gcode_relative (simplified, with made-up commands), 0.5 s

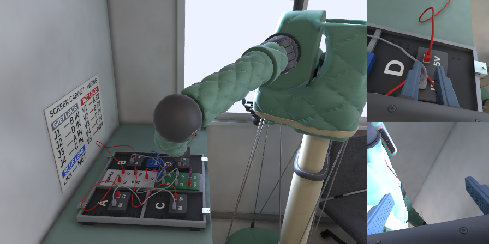R 244 -188 1178, 20 47 86, 98 -15 -14, 110. L 451 287 970, 34 -71 -62, -90 -43 0, 21. Base. Camera -108 1272 1664, 44 -80 -41, -87 -48 1

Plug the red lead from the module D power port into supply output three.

T1 G91 G1 X0.4 Y-0.1 Z-0.1
T2 G91 G1 X-4.4 Y9.1 Z17.1
